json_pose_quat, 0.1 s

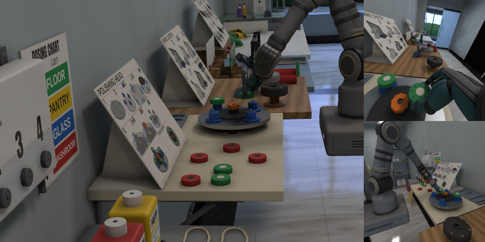R 409 -46 109, 54 -21 -82, -37 -93 -1, 28, tips 13 11 105, 11 66 105, 5 38 52. Base. Camera 309 1897 581, 16 -95 -27, -99 -15 -6
{"arm": {"position": [0.409, -0.046, 0.109], "rotation": [0.052, 0.936, -0.182, 0.298], "gripper": 0.028, "thumb": [0.013, 0.011, 0.105], "index": [0.011, 0.066, 0.105], "middle": [0.005, 0.038, 0.052]}, "base": [0.000, 0.000, 0.000]}

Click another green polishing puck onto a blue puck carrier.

{"arm": {"position": [0.397, -0.087, 0.106], "rotation": [0.067, 0.930, -0.215, 0.291], "gripper": 0.013, "thumb": [0.016, 0.048, 0.093], "index": [0.018, 0.030, 0.092], "middle": [0.005, 0.037, 0.052]}, "base": [0.000, 0.000, -0.001]}
